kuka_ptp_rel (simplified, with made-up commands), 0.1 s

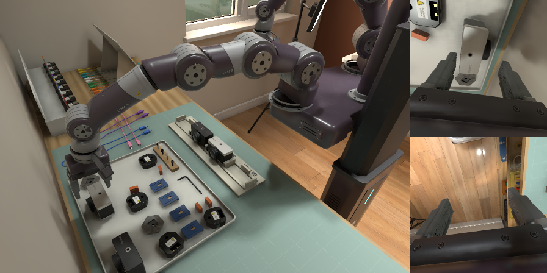R joints -39 22 10 109 0 39 39, 347 45 220, 0 0 -100, 0 100 0, 94. L joints 76 72 8 37 5 55 -77, 219 775 100, 10 13 -99, -4 99 13, 72. Torso joints 767. Base. Camera -354 791 657, 65 -45 -62, -57 -82 0

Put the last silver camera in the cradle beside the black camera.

; hold
